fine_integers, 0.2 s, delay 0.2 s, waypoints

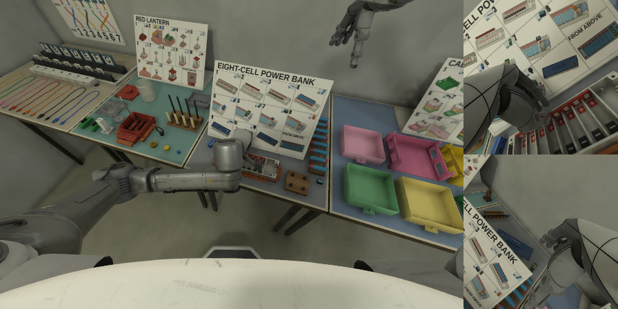R 630 -295 371, 0 0 -100, 100 0 0, 104, tips 9 -10 133, 25 112 135, 7 113 135, -11 113 131. L 533 -46 45, 22 -6 -97, -93 30 -23, 9, tips 16 -38 134, 26 -63 136, 7 -63 135, -11 -44 69. Base. Camera 127 -1 602, 57 1 -82, 1 -100 0
62981,-29464,37123,-22188,-22202,8,10370,876,-996,13307,2490,11224,13492,653,11268,13535,-1139,11307,13135,53293,-4608,4491,-17635,24111,-2703,899,1647,-3798,13426,2609,-6336,13554,677,-6298,13505,-1115,-4364,6877,0,0,0

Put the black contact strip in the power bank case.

62990,-29414,37144,-22194,-22207,14,10370,877,-993,13308,2491,11222,13493,655,11266,13535,-1140,11305,13136,53353,-4688,6675,-18099,24723,-1472,853,1703,-3847,13431,2608,-6344,13554,675,-6286,13504,-1113,-4343,7106,-27,-6,6
